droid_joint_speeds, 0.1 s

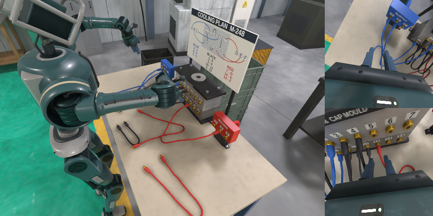R joints 93 18 -113 88 -125 60 86, 592 -58 132, 58 0 -82, 0 -100 0, 28. L joints 113 68 -103 114 -100 85 65, 475 337 290, 37 14 -92, 32 -95 -1, 28. Torso joints 481. Base. Camera 115 -763 808, 34 67 -67, 90 -45 1

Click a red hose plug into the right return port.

[0.30, 0.20, 0.08, 0.62, 0.10, 0.32, 0.20, 0.74, 0.00, -0.01, 0.00, 0.00, 0.00, 0.00, 0.00, 0.74, 0.000, 0.000, 0.000, 0.00]
